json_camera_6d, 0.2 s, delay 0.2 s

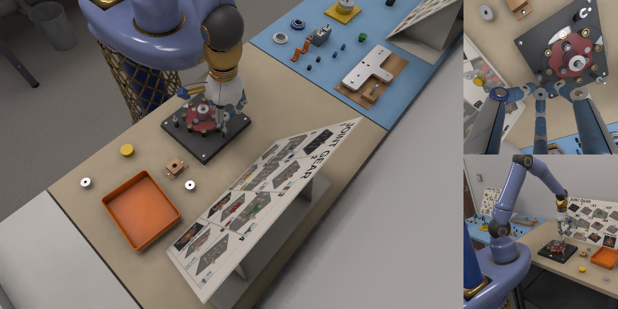R -19 -99 680, -1 47 88, 19 -87 46, 20, tips 0 -18 146, 15 8 145, -17 9 146. Base. Camera 1517, 3 -47 -88
{"arm": {"position": [-0.019, -0.099, 0.680], "rotation": [-0.981, -0.175, 0.079, 0.192, -0.865, 0.463], "gripper": 0.020, "thumb": [0.000, -0.018, 0.146], "index": [0.015, 0.008, 0.145], "middle": [-0.017, 0.009, 0.146]}, "base": [0.000, 0.000, 0.000]}

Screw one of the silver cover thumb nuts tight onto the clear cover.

{"arm": {"position": [-0.019, -0.094, 0.683], "rotation": [-0.985, -0.160, 0.072, 0.175, -0.864, 0.472], "gripper": 0.005, "thumb": [0.000, -0.009, 0.142], "index": [0.004, 0.001, 0.139], "middle": [-0.005, 0.003, 0.140]}, "base": [0.000, 0.000, 0.000]}
